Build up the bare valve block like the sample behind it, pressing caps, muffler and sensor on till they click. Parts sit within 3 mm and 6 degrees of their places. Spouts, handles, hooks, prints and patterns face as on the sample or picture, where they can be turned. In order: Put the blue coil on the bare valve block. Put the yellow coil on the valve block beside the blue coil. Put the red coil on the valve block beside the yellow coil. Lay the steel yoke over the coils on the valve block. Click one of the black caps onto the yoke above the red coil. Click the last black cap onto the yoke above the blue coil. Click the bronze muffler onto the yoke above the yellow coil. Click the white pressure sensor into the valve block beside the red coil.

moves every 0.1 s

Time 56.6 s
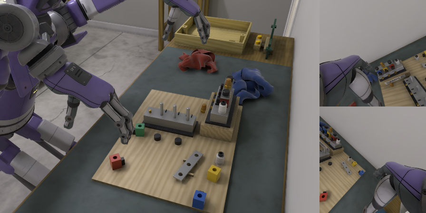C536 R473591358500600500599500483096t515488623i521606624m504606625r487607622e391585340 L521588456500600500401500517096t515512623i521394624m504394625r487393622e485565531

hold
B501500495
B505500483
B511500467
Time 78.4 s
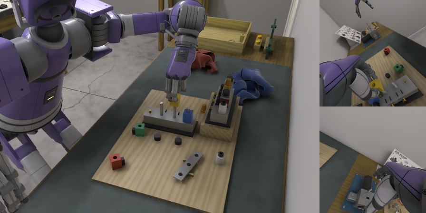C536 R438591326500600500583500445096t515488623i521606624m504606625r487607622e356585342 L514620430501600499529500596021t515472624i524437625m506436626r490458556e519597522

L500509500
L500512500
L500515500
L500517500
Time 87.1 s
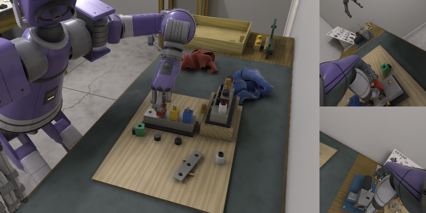C536 R438591326500600500583500445096t515488623i521606624m504606625r487607622e356585342 L504632433501600499533500594021t515473624i524436626m507437626r490458556e516600527

hold
hold
hold
L500501500t500492498i500504499m500504498r500499500
Lt501500500i500501500m500501500r500500501
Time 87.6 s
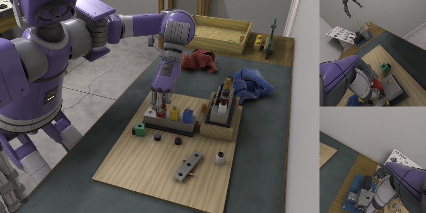C536 R438591326500600500583500445096t515488623i521606624m504606625r487607622e356585342 L504633433501600499533500594022t515473624i524436626m507437626r490457556e516601527

Lt500501500i500499500m500499500r500501500
Lt500501500i500498500m500498500
Lt500501500i500497500m500497500r500500499
L500499500t500499500i499500500m500500499
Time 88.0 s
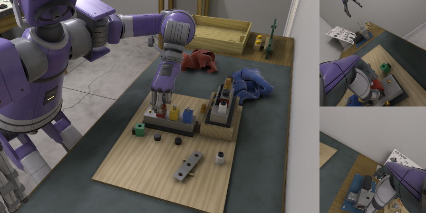C536 R438591326500600500583500445096t515488623i521606624m504606625r487607622e356585342 L504633433501600499533500594026t515475624i524434626m507434626r490458556e516601527

L500492500t500505500i500494500m500494500r500500502
L500483499500499500500i500494500m500492500r500501505
L502475494500495500500t500503500m500494500r500502506
L505472488500491500500r500501506e508488485
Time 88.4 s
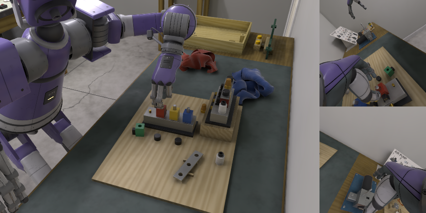C536 R438591326500600500583500445096t515488623i521606624m504606625r487607622e356585342 L504624431502600499529501596037t515479624i524428626m507427626r490460561e517599525

L508482482501486500500r500500505e509488483
L510494478501482500500r500500504e509494481
L510503477500481500500m499500500
L510506476499481500500
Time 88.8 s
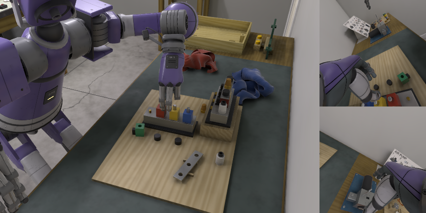C536 R438591326500600500583500445096t515488623i521606624m504606625r487607622e356585342 L508622422501600500504500600036t515479624i524428626m506427626r490460566e521596517

L510508476499481500500
L510509476500481500500
L510510476500480500500
L510509476500480500500
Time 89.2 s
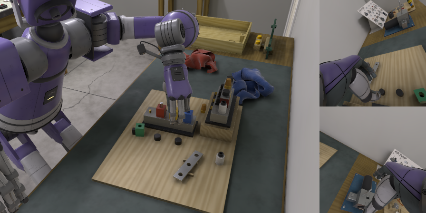C536 R438591326500600500583500445096t515488623i521606624m504606625r487607622e356585342 L513626412501600501475499597036t515479624i524428626m506427626r490460566e524597507

L509509477500481500500
L509510476499481500500
L510511475499481500500
L510510476500481500500e502500469
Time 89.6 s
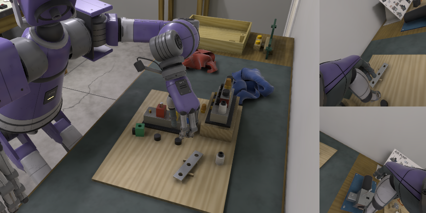C536 R438591326500600500583500445096t515488623i521606624m504606625r487607622e356585342 L516630403500600500453500588036t515479624i524428626m506427626r490460566e526598495

L510511476500480500500e501499469
L510511477500481499500
L509513478500482499500
L508514480500484500500
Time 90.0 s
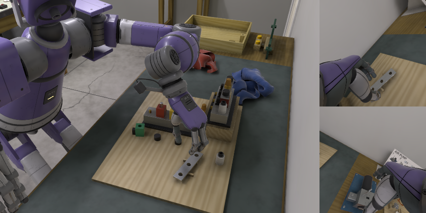C536 R438591326500600500583500445096t515488623i521606624m504606625r487607622e356585342 L521635392500600501428499569036t515479624i524428626m506427626r490460566e525599482

L507515483499486500500
L505516487499489500500
L503514493500494499500
L501512497
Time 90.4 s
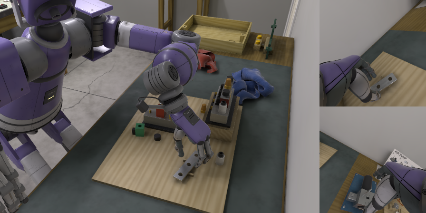C536 R438591326500600500583500445096t515488623i521606624m504606625r487607622e356585342 L522642387500600501419500559036t515479624i524428626m506427626r490460566e524602474

L500506499500500500500
hold
hold
L500503500
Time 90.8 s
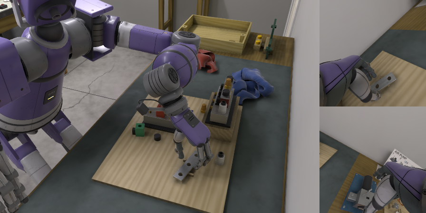C536 R438591326500600500583500445096t515488623i521606624m504606625r487607622e356585342 L522643387500600500419500559036t515479624i524428626m506427626r490460566e524603474

L500505500
L500507500500499500500
L500508500t500497500i500504500m500504500
L500507500t500495500i500506500m500506500
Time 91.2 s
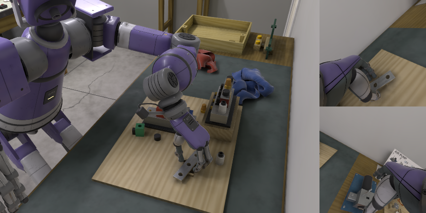C536 R438591326500600500583500445096t515488623i521606624m504606625r487607622e356585342 L522646387500600500419500558035t515478624i524429626m506428626r490460566e523605474

L500505500t500495500i500506500m500506500
Lt500495500i500506500m500506500
Lt500496500i500506500m500506500
Lt499500500i500502500m500503500
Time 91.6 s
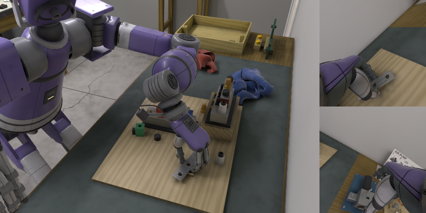C536 R438591326500600500583500445096t515488623i521606624m504606625r487607622e356585342 L522647387500600500419500558023t515474625i524436626m506436626r490460566e523605474

Lt500495499i499503499m500502499
Lt501489497i499504498m500503498r500500497
Lt501485496i499506498m500505497
Lr500500497
